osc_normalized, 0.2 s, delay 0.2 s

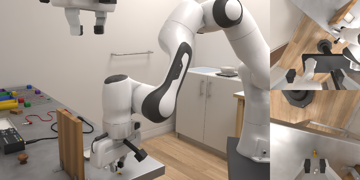R 516 61 27, 0 0 -100, 36 93 0, 19. L 481 293 450, 0 0 -100, 0 -100 0, 80. Camera 243 760 452, 29 -93 -23, -96 -29 0

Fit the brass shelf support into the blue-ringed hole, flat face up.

[0.005, -0.003, -0.025, -0.002, 0.003, 0.013, 0.53, 0.000, 0.000, 0.000, 0.000, 0.000, 0.000, -1.00]
